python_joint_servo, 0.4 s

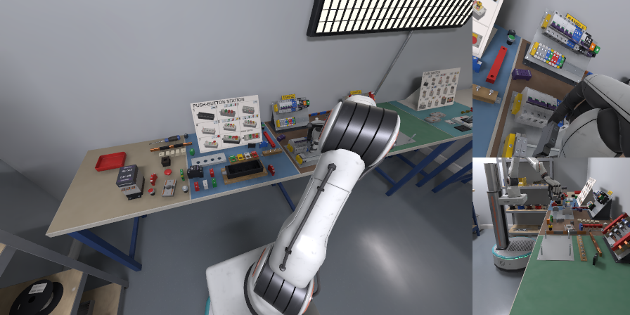R joints 51 26 92 22 37 -60, 548 -481 984, 0 0 -100, 92 -40 0, 32, tips 21 31 177, 21 103 178, 9 64 89, -14 61 79, -31 60 72. Torso joints 518. Base. Head -19 45. Camera 18 128 1588, 67 -23 -71, -32 -95 0
arm.servo_j([0.894, 0.460, 1.610, 0.390, 0.638, -1.047])
arm.gripper.move(0.032)
arm.move_thumb(0.021, 0.031, 0.177)
arm.move_index(0.021, 0.103, 0.178)
arm.move_middle(0.009, 0.064, 0.089)
arm.move_ring(-0.014, 0.061, 0.079)
arm.move_little(-0.031, 0.060, 0.072)
torso.move(0.518)
base.move(0.000, 0.000, 0.000)
head.move(-0.329, 0.784)

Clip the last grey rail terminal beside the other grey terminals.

arm.servo_j([0.961, 0.633, 1.455, 0.527, 0.876, -1.607])
arm.gripper.move(0.016)
arm.move_thumb(0.022, 0.042, 0.175)
arm.move_index(0.022, 0.091, 0.176)
head.move(-0.327, 0.784)
